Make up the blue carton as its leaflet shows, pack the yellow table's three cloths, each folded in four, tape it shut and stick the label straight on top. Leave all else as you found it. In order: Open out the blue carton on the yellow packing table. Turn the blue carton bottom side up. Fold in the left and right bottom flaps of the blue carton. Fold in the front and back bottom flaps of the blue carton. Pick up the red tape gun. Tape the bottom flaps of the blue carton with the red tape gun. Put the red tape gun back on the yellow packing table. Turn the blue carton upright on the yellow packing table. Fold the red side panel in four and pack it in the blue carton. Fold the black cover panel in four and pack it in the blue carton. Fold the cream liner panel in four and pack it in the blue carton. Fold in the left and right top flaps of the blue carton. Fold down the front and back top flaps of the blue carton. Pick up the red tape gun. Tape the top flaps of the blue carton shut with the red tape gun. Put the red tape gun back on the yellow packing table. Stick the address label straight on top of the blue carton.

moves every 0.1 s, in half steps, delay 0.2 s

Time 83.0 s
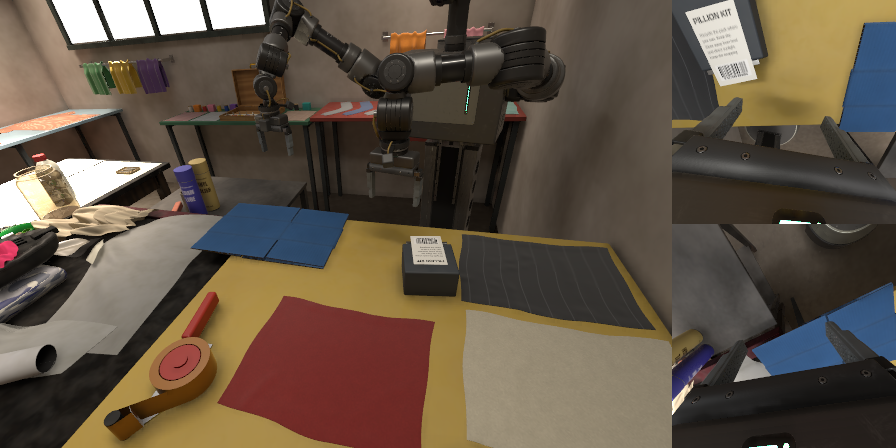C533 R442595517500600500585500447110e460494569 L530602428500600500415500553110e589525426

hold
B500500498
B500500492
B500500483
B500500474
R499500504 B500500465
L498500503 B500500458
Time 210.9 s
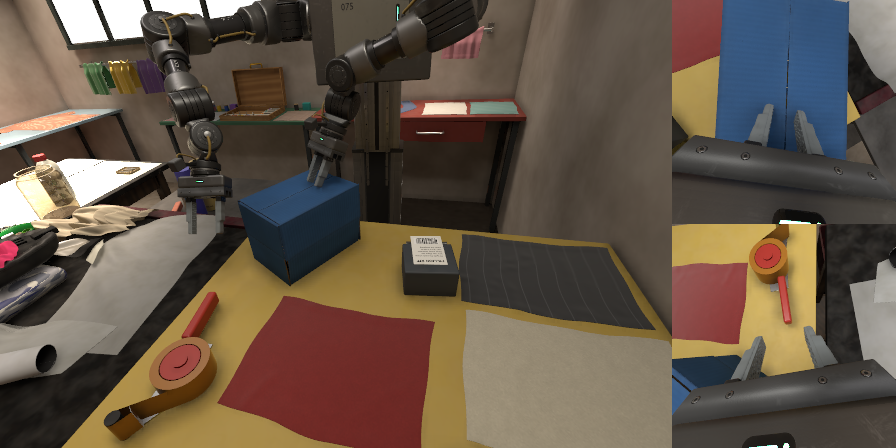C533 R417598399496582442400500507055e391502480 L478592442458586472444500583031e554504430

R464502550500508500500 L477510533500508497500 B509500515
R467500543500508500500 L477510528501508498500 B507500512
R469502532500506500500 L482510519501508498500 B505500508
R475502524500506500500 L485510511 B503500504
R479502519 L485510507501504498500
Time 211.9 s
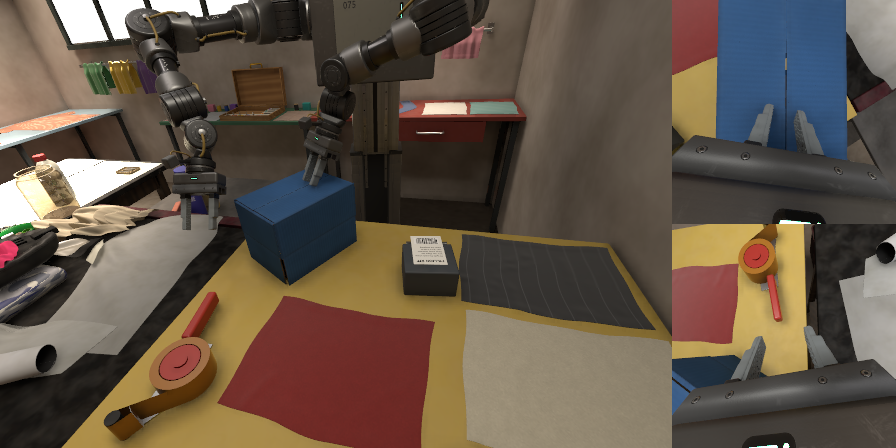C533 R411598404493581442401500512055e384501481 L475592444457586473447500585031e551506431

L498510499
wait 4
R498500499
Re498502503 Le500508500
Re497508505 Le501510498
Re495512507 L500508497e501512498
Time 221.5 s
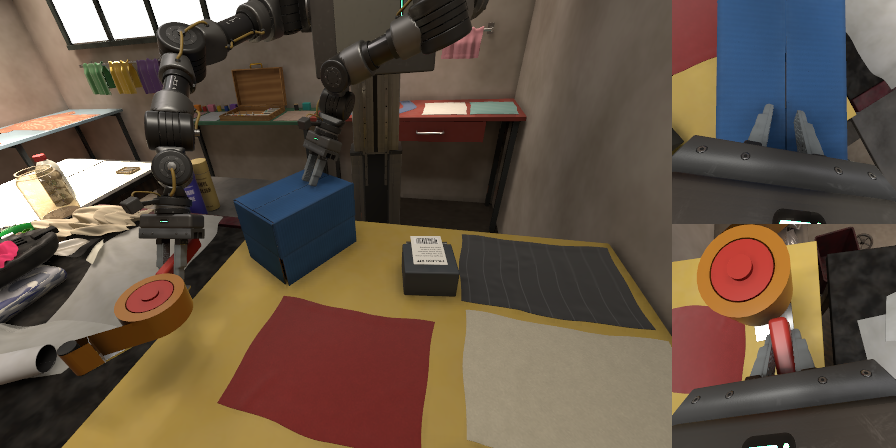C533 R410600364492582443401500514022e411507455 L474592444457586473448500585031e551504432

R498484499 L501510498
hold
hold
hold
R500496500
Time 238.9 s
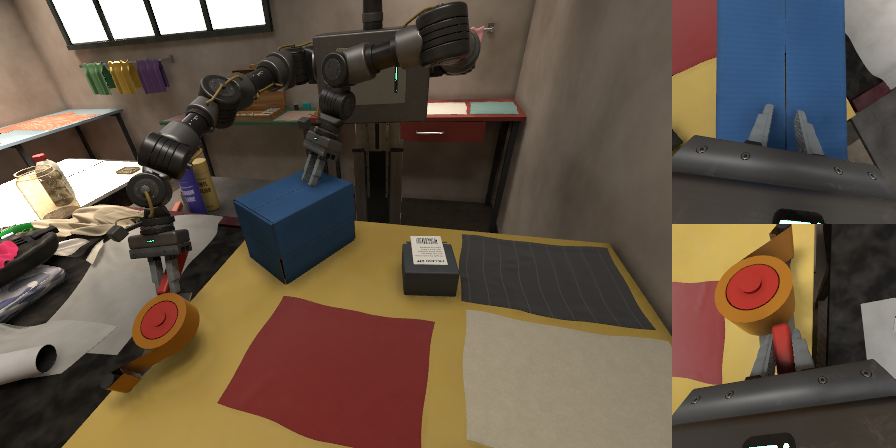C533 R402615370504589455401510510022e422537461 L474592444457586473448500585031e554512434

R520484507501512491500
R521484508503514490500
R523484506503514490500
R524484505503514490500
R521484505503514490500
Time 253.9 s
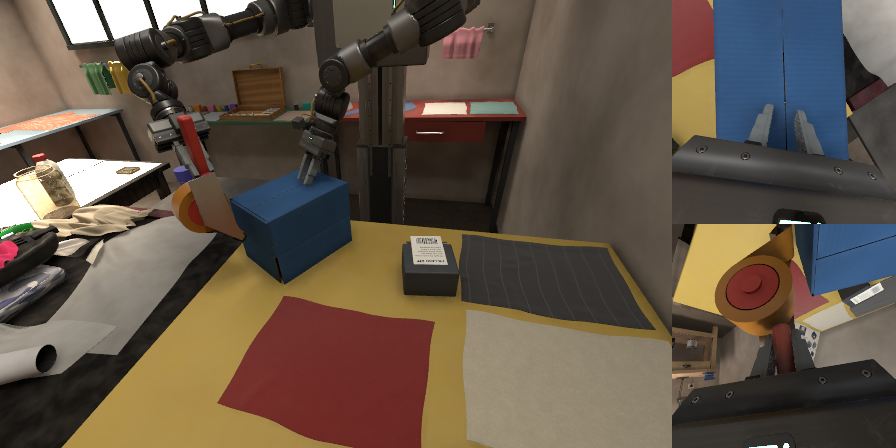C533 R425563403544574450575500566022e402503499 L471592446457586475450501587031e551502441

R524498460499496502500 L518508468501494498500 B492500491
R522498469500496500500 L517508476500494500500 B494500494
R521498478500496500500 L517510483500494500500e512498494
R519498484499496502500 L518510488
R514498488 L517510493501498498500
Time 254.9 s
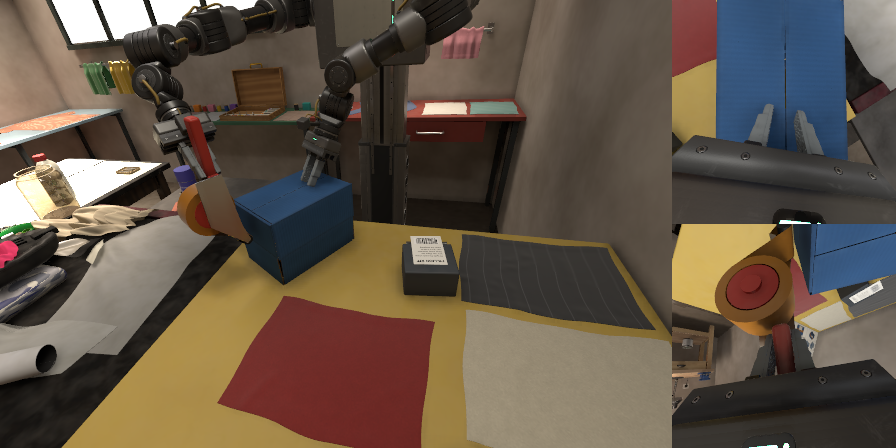C533 R430564400545575451574500568022e416500494 L474592444456586473448500585031e555501442

R507498505 L508510503
R513496509 L508512503
R513496512
R510494510
R505498506 L506512502
R503498502498498499500
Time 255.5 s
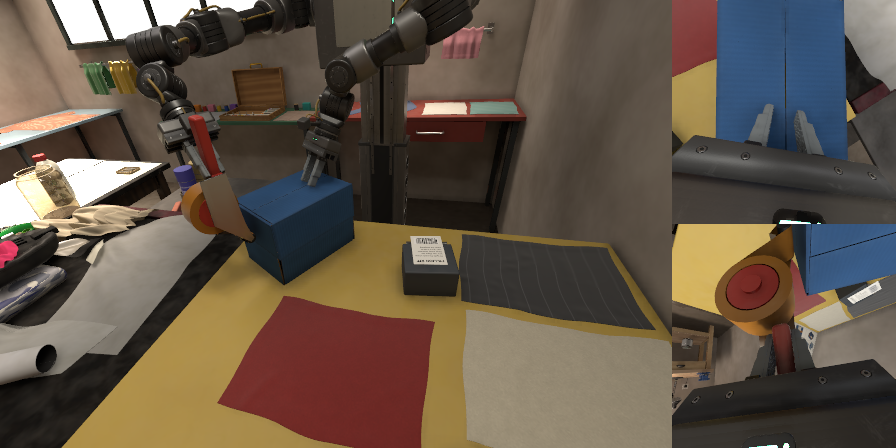C533 R432563402545575451574500568022e412502497 L474592444456586473448500585031e555501442

hold
hold
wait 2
R502496501
R503496502
R503498502
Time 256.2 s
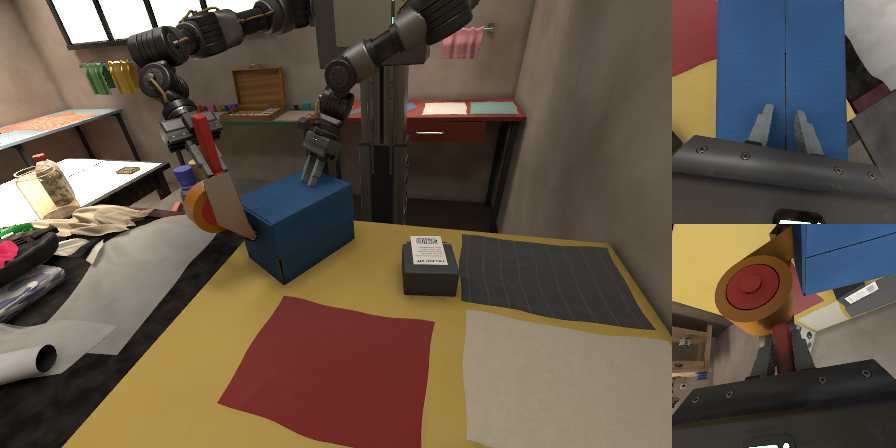C533 R433563402546574451573500568022e411502498 L474592444456586473448500585031e555501442

R503498502
R503498502
R503498502
R503498502
hold
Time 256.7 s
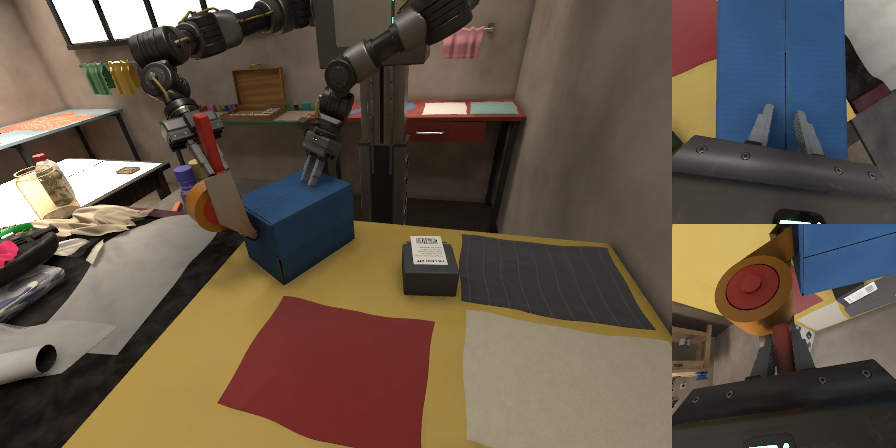C533 R434563403546574451573500568022e410503499 L474592444456586473448500585031e554501442

R503498502
R503498502
R505498503
R505496503501500498500
R500498500500500500500
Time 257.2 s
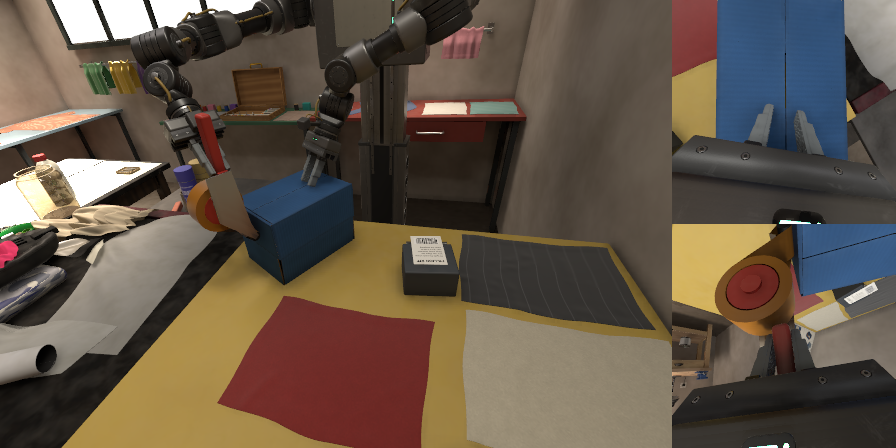C533 R434563403545574451573501568022e409503499 L474592444457586473448500585031e554501442

R500498500501500498500
hold
hold
hold
hold
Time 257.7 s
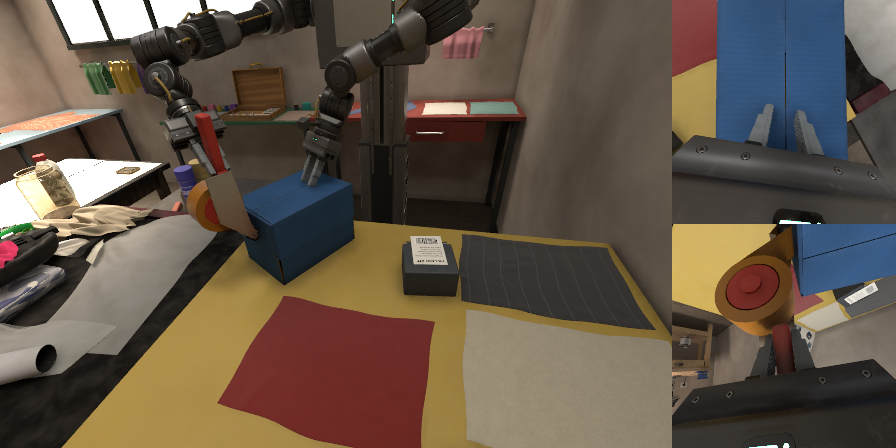C533 R434563404545574451573501568022e409503499 L474592444457586473448500585031e554501442

R502496504502500497500
R504496505
R504498505
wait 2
R505492503
R505486503
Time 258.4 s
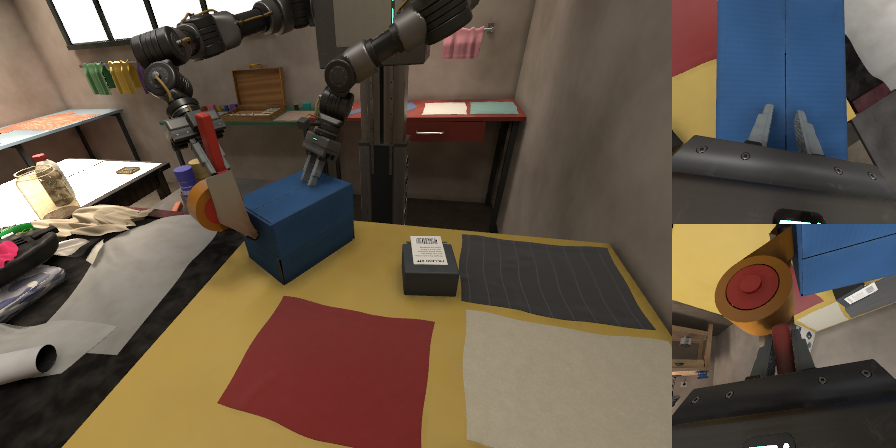C533 R434563404545574450573501568022e409503500 L474592444457586473448500585031e554501442

R502482504
R502484504 L506510502
R503484502
R503484502
R503482502
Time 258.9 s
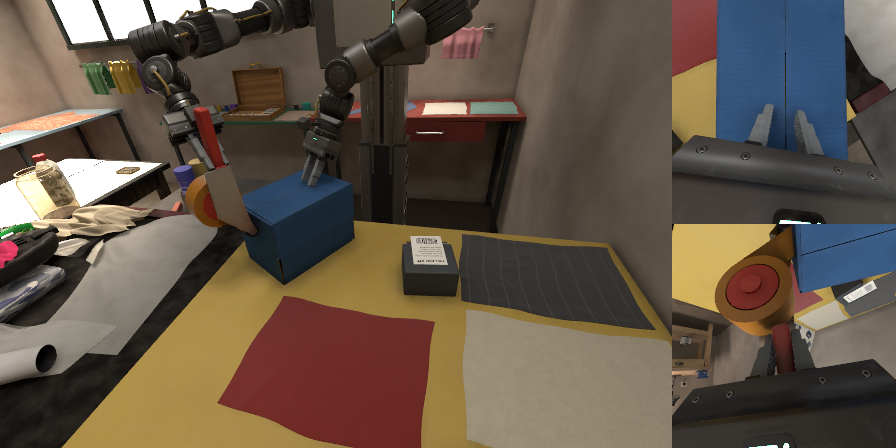C533 R434560404545574451573501568022e408502500 L474592444457586473448500585031e554501442

R503484502
R503482502
R503482502
R503482502
R503484502
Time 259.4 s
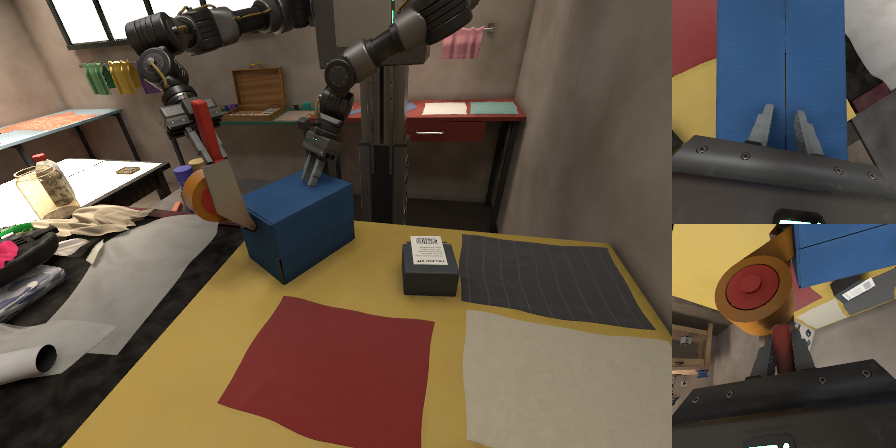C533 R434556404545574451573501568022e408500500 L474592444457586473448500585031e554501442

hold
hold
hold
R499502502
R498508499
R497512498 L504512501
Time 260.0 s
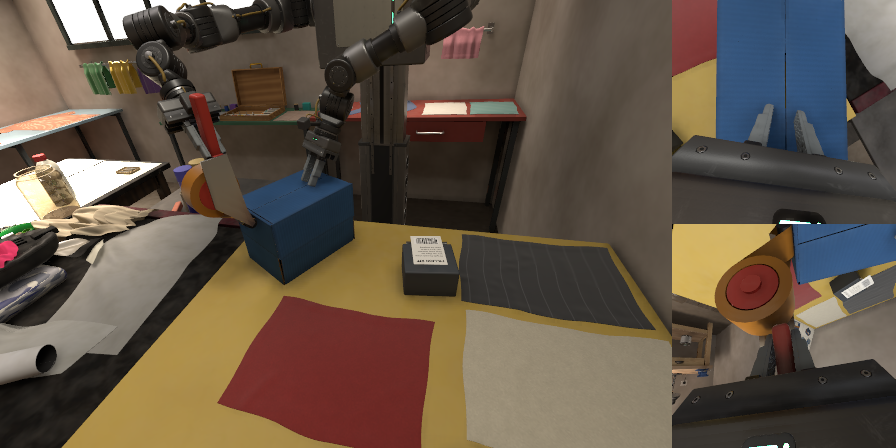C533 R434554404545574451573501568022e408499500 L474592444457586473448500585031e554501442

R496512495
R497514498
R497516498
R497518500
R498516499
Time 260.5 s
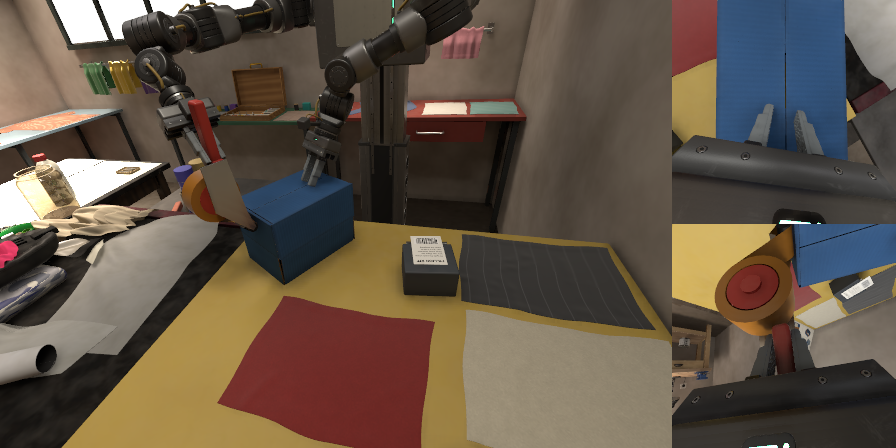C533 R433558403546574452573499568022e410500498 L474592444457586473448500585031e554501442

R500518500
R501518498
hold
hold
R500498500
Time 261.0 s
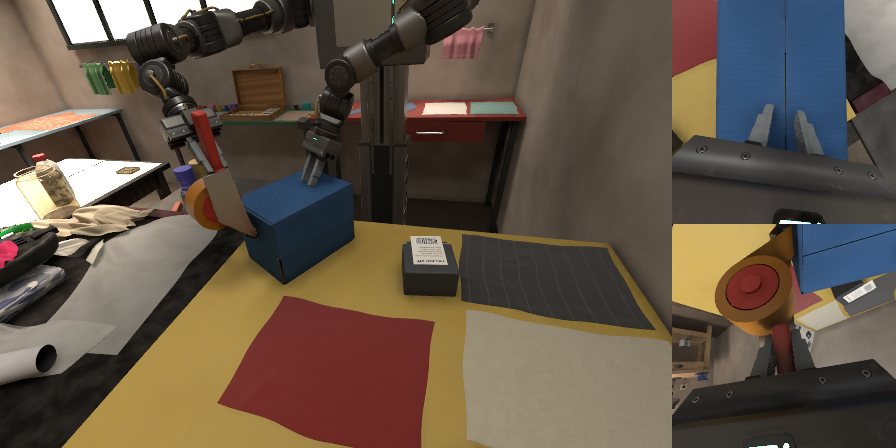C533 R433563403546574452573499568022e411503498 L474592444457586473448500585031e554501442

hold
hold
R502498501
R503498502
R505498503
R507498505
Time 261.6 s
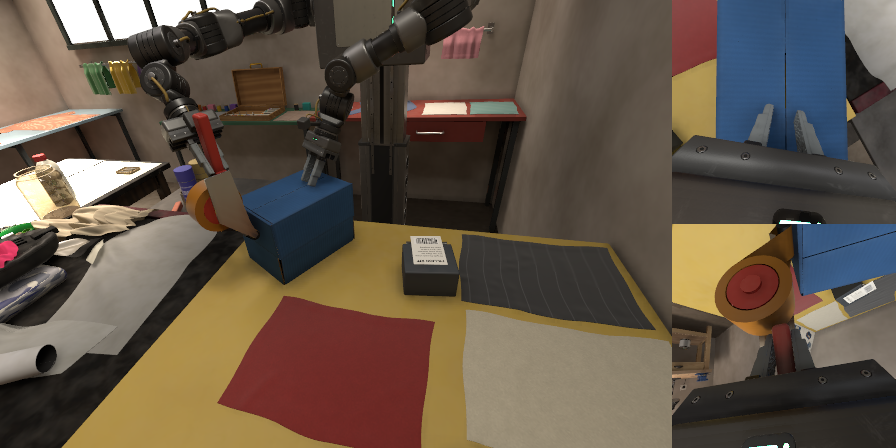C533 R434563403546574451573500568022e410503498 L474592444457586473448500585031e554501442

R507498505
R507498507
hold
L506510499
hold
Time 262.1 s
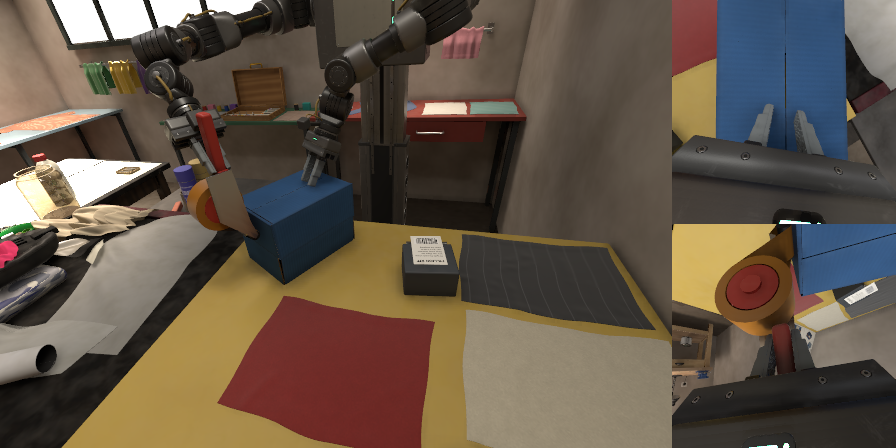C533 R434563404545574450573502568022e408504500 L474592444457586473448500585031e554501442

hold
hold
R507498505
R510498507
hold
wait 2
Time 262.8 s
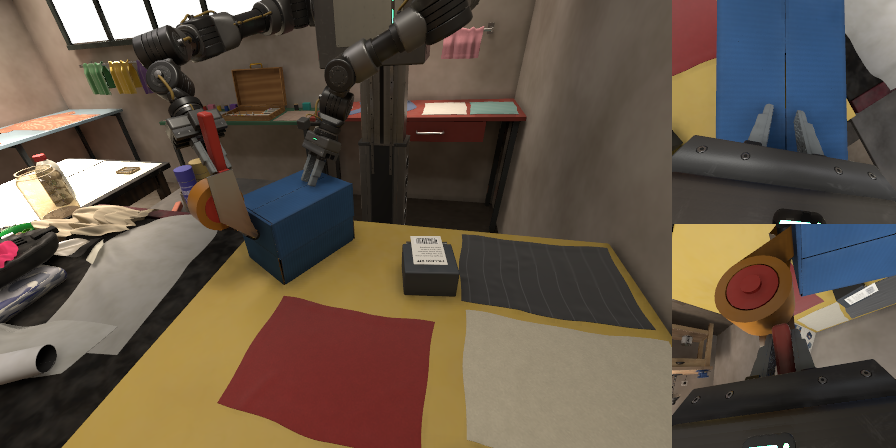C533 R435563404544574450573502568022e408504501 L474592444457586473448500585031e555501442

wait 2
R507496505
R507492505
R507488505
R507486505
R507486505
R507488505
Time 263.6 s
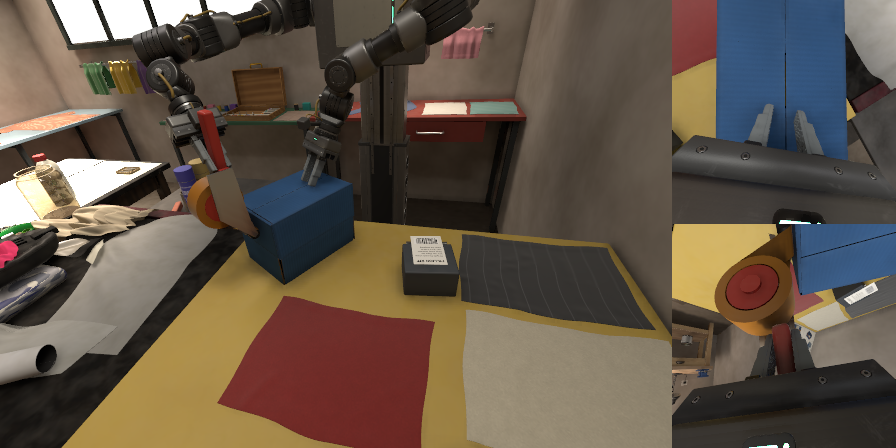C533 R435562405544574450573502568022e407503501 L474592444457586473448500585031e555501442

R507488505
R507488505
R507488505
R507488505
R507486505
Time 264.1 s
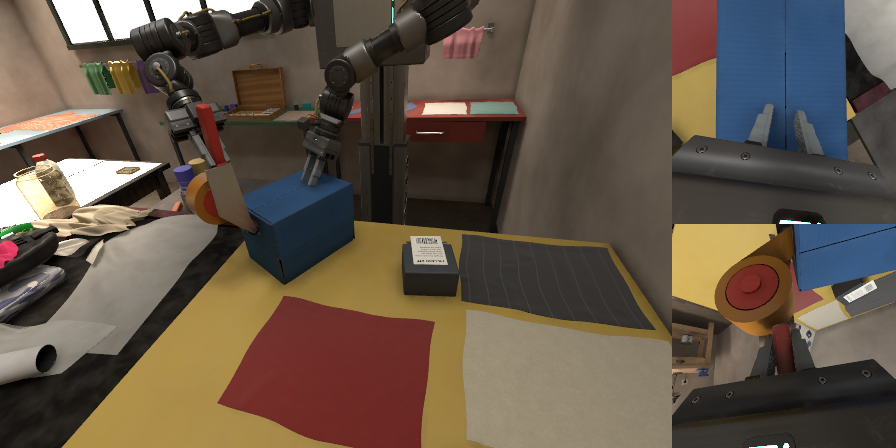C533 R435559405544574450573502568022e407502501 L474592444457586473448500585031e555501442

R508488506
R508492506
hold
hold
R507492505
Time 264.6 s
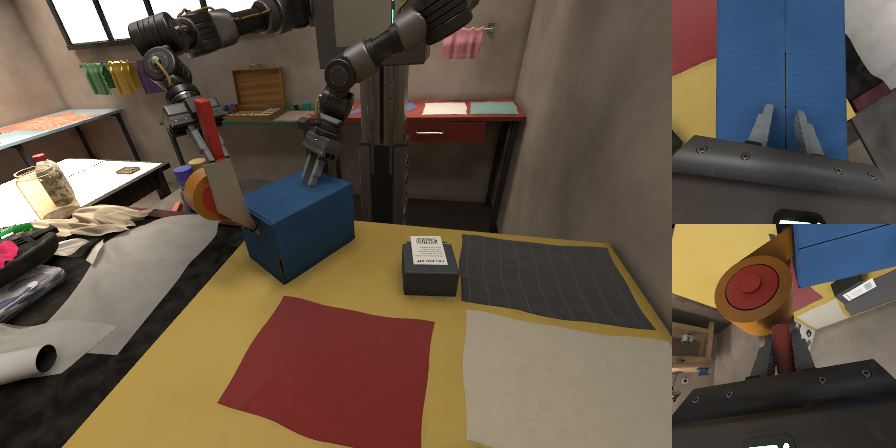C533 R435557405544574450573503568022e406501502 L474592444457586473448500585031e555501442

R507486505
R507480505
R507480505
R507480505
R507482505
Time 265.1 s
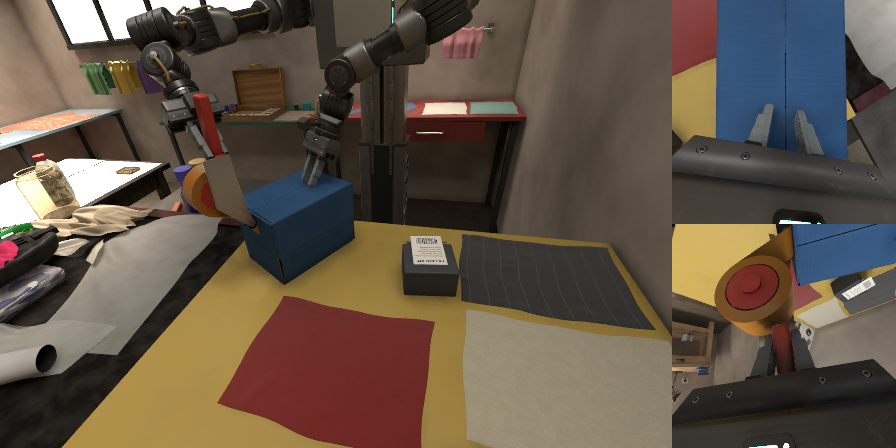C533 R435554405544574450573503568022e406500502 L474592444457586473448500585031e555501442

R508484506
R509484504
R509486504
R508486506
R508488506
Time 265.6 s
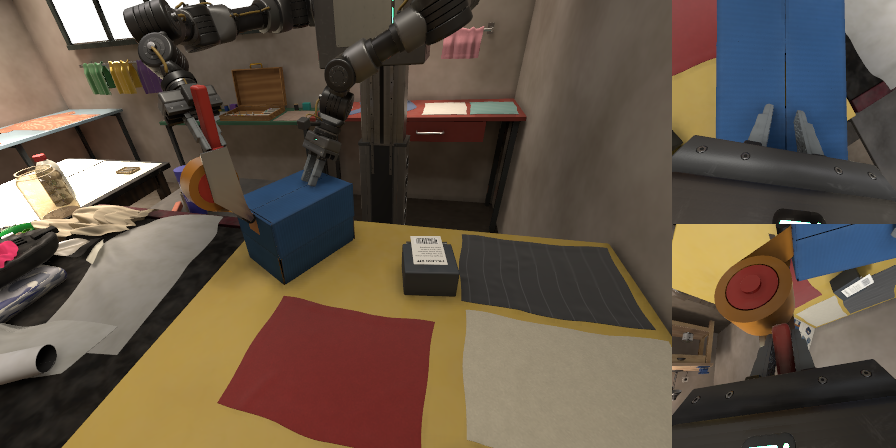C533 R435550405544574450573503568022e406498502 L474592444457586473448500585031e555501442

R508490506
R508494506
R510496507
R510498510 L506512499
R512498511
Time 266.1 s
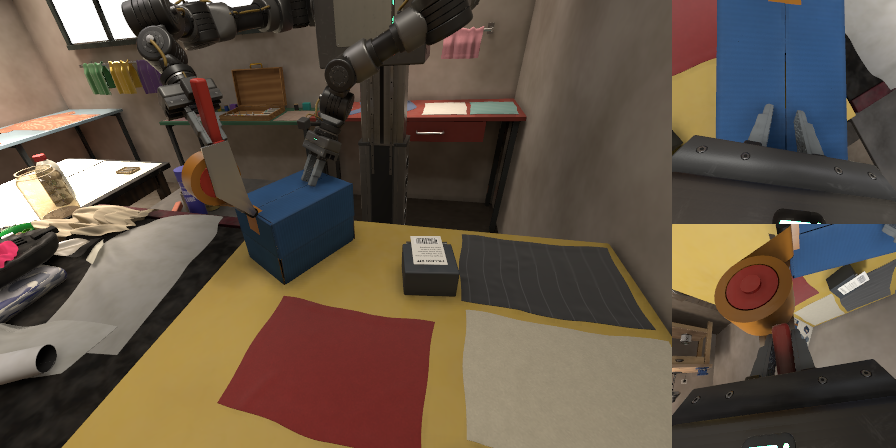C533 R436548406545574450573501568022e405497502 L474592444457586473448500585031e555501442

R512500511
R515502510505500496500
R513506509
R511504508
R510504510
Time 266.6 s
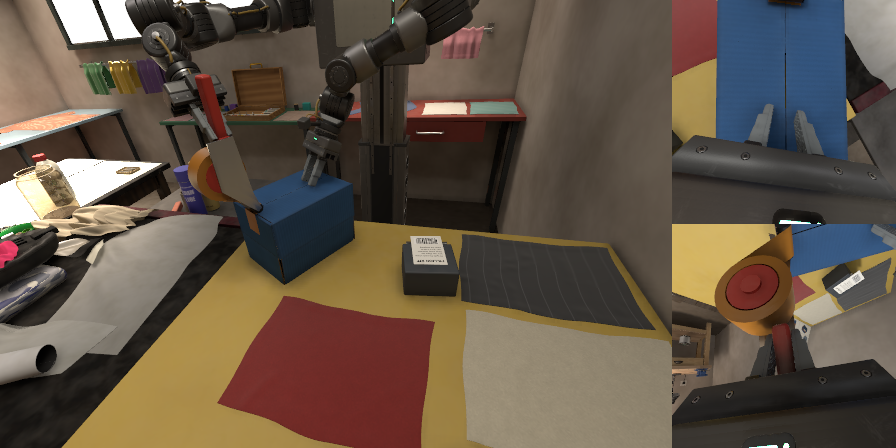C533 R439547408546574451573499568022e404497503 L474592444456586473448500585031e555501442

R512504511
R512504511
R511504508
R508504506
hold
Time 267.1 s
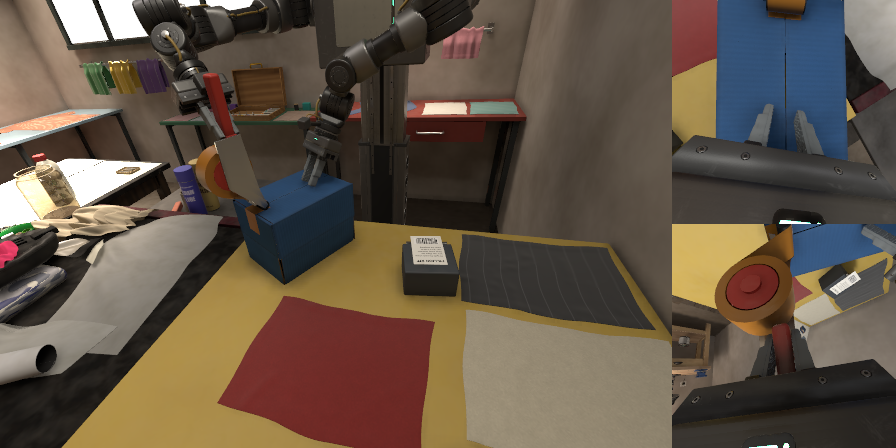C533 R442547411546574451574499568022e402499506 L474592444456586473448500585031e555501442

hold
hold
R505504503
R513502509
R517504514
R517504514
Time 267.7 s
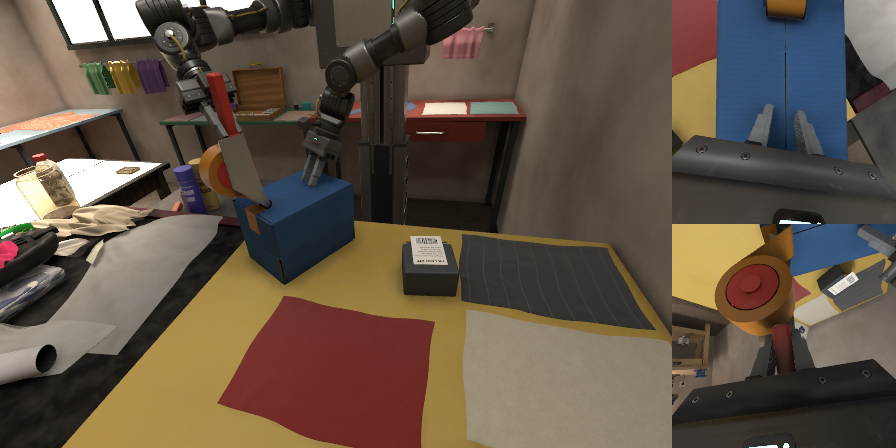C533 R443547413546574451574499568022e401500506 L474592444456586473448500585031e555501442

R515504513
R518504513
R518504513e493500507
R517504514
R517504514
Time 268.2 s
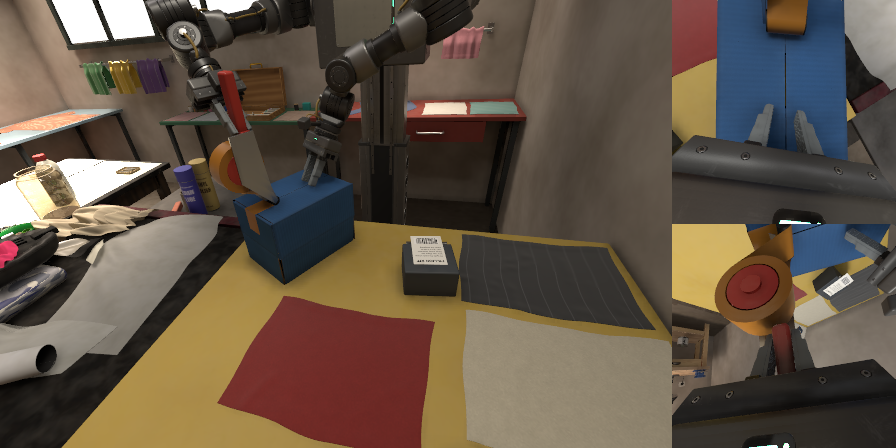C533 R448547417546574451574499568022e399501509 L474592444456586473448500585031e555501442

R517504514
R518504513
R516504512
R510504507
hold
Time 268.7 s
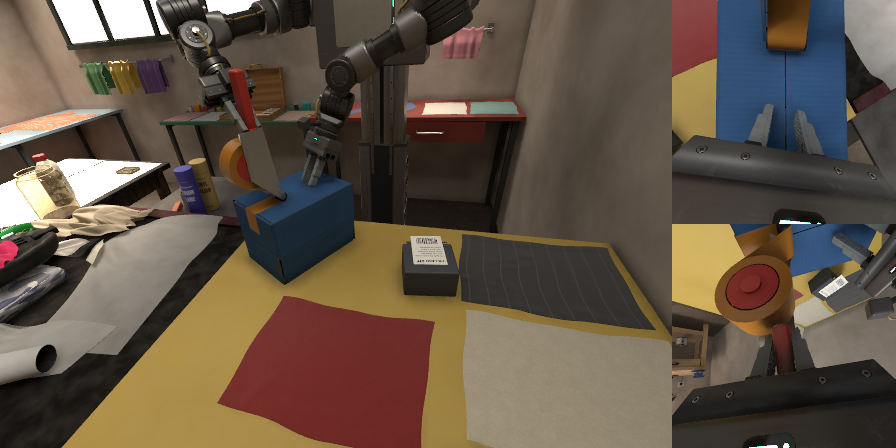C533 R452547421546574451574499568022e398502511 L474592444456586473448500585031e555501442

hold
hold
R506504502
R511504508
R515502510
R515502510
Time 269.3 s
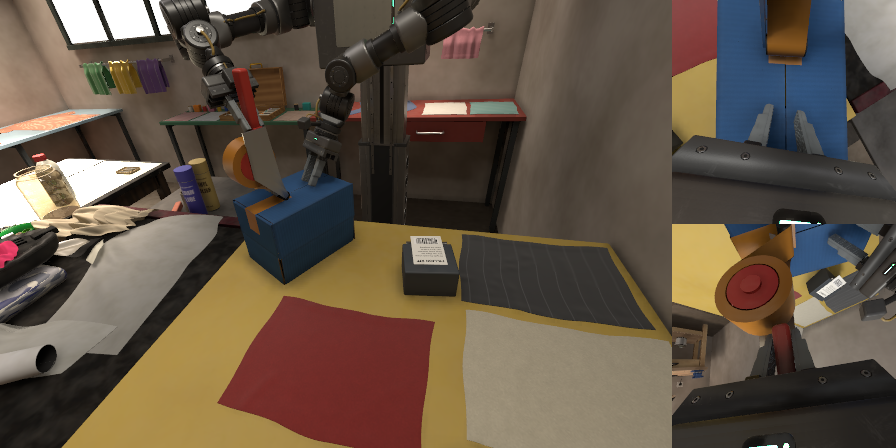C533 R453547422546574451573499568022e398503511 L474592444457586473448500585031e555501442

R515502510
R513502512
R513502512
R516502512
R516502512
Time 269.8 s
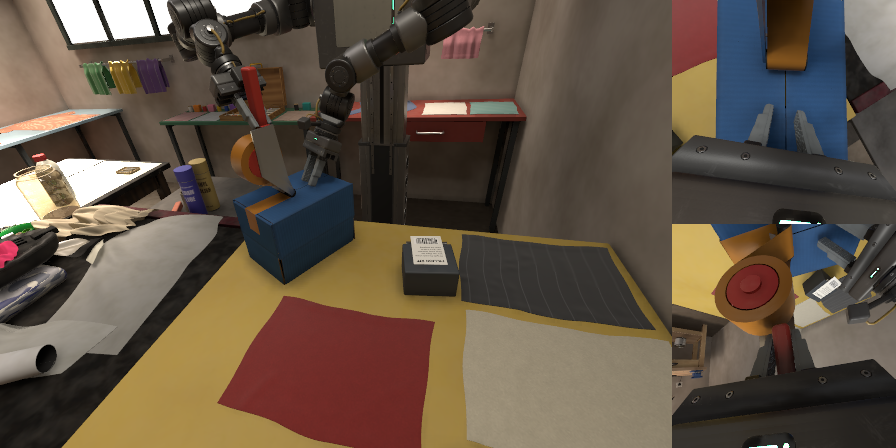C533 R457547425546574451574499568022e397504512 L474592444457586473448500585031e555501442

R516502512
R516502512
R516502512
R516502512
R515502510
